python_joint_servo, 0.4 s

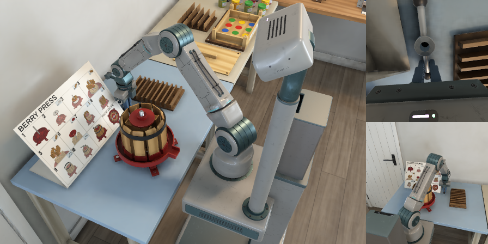R joints 23 45 11 92 -11 44 -6, 601 -148 22, 0 0 -100, -2 -100 0, 11. Torso joints 457. Base. Camera -96 795 1146, 28 -62 -73, -91 -40 0
arm.servo_j([0.408, 0.781, 0.200, 1.611, -0.197, 0.766, -0.103])
arm.gripper.move(0.011)
torso.move(0.457)
base.move(0.000, 0.000, 0.000)

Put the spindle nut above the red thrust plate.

arm.servo_j([0.439, 0.720, 0.199, 1.740, -0.196, 0.697, -0.119])
arm.gripper.move(0.000)
